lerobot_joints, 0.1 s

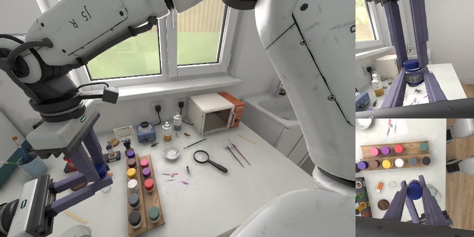R joints 142 -1 -133 88 -28 66 171, 429 1 287, 0 1 -100, -88 48 0, 35. L joints 35 41 -45 101 -44 51 -80, 429 -10 252, -3 -100 0, -100 3 0, 36. Torso joints 333. Base. Head -35 34. Camera 142 -50 580, 68 -47 -56, -57 -82 0
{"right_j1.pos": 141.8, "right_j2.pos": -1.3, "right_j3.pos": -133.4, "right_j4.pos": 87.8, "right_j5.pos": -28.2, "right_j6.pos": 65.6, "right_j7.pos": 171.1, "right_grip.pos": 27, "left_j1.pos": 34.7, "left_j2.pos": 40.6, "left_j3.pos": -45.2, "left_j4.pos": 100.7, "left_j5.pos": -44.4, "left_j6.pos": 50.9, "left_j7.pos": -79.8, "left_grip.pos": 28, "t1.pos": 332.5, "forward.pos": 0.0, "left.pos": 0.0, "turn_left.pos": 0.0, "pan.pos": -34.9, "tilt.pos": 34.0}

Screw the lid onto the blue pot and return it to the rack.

{"right_j1.pos": 142.0, "right_j2.pos": -1.5, "right_j3.pos": -133.8, "right_j4.pos": 87.9, "right_j5.pos": -28.1, "right_j6.pos": 65.3, "right_j7.pos": 172.5, "right_grip.pos": 20, "left_j1.pos": 34.0, "left_j2.pos": 41.0, "left_j3.pos": -45.3, "left_j4.pos": 102.0, "left_j5.pos": -45.1, "left_j6.pos": 48.5, "left_j7.pos": -79.4, "left_grip.pos": 0, "t1.pos": 332.6, "forward.pos": -1.8, "left.pos": 0.0, "turn_left.pos": 1.3, "pan.pos": -34.9, "tilt.pos": 34.0}
